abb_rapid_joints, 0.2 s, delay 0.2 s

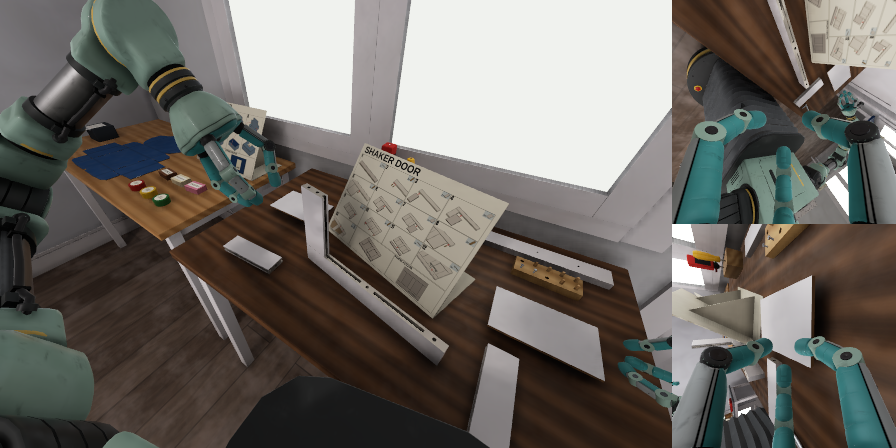R joints 54 87 -75 97 -38 45 -79, 471 -396 81, 52 70 -49, -55 -17 -82, 28, tips 0 -23 147, 19 11 147, -19 11 146. L joints 102 66 -63 106 -90 120 -12, 386 260 341, 0 -57 -82, 89 -37 26, 46, tips 0 31 146, 26 -15 146, -27 -16 146. Torso joints 275. Base. Head 20 38. Camera 105 29 543, 74 27 -62, 34 -94 0
T_ROB_R: MoveAbsJ [53.9,86.9,-74.8,97.2,-38.1,45.4,-79.2], vmax, fine, tool0;
T_ROB_R: g_MoveTo 28.5;
T_ROB_R: Set_thumb [0.0,-23.0,146.8];
T_ROB_R: Set_index [19.1,10.9,146.6];
T_ROB_R: Set_middle [-18.9,10.8,146.2];
T_ROB_L: MoveAbsJ [101.9,65.6,-62.6,105.6,-90.2,120.0,-12.4], vmax, fine, tool0;
T_ROB_L: g_MoveTo 45.9;
T_ROB_L: Set_thumb [0.0,31.1,146.5];
T_ROB_L: Set_index [26.5,-15.4,146.4];
T_ROB_L: Set_middle [-26.7,-15.9,146.3];
Set_torso [275.4];
Set_base [0.0,0.0,0.0];
Set_head [19.8,38.0];

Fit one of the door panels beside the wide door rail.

T_ROB_R: MoveAbsJ [46.9,84.0,-73.6,91.5,-24.3,43.9,-112.6], vmax, fine, tool0;
T_ROB_R: g_MoveTo 29.2;
T_ROB_R: Set_thumb [0.0,-23.3,146.9];
T_ROB_R: Set_index [19.8,11.4,146.8];
T_ROB_R: Set_middle [-19.5,11.2,146.4];
T_ROB_L: MoveAbsJ [101.7,65.7,-62.6,105.7,-90.1,119.9,-12.4], vmax, fine, tool0;
T_ROB_L: g_MoveTo 45.7;
T_ROB_L: Set_thumb [0.0,30.5,146.5];
T_ROB_L: Set_index [26.7,-15.6,146.5];
T_ROB_L: Set_middle [-26.2,-16.2,146.6];
